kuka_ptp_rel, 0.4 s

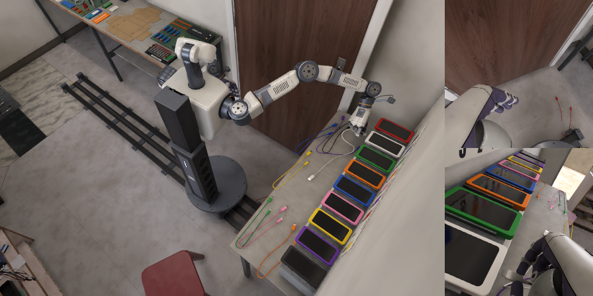R joints 109 25 126 53 6 82 -41, 391 -710 919, -6 -30 -95, -99 11 3, 2, tips 18 34 106, 19 57 108, 7 45 65, -10 42 57, -22 41 52. L joints 14 27 -26 126 51 -96 53, 364 64 785, -50 -44 -74, -86 21 46, 96, tips 15 12 123, 21 -106 124, 4 -106 125, -13 -107 122, -28 -104 102. Torso joints 609. Base. Camera -589 -728 2104, 39 39 -84, 59 -80 -10

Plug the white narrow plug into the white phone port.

R: PTP_REL {A1 -0.38, A2 0.76, A3 -0.03, A4 -1.16, A5 -0.10, A6 0.10, A7 -0.59}
R: GRIP(0.0)
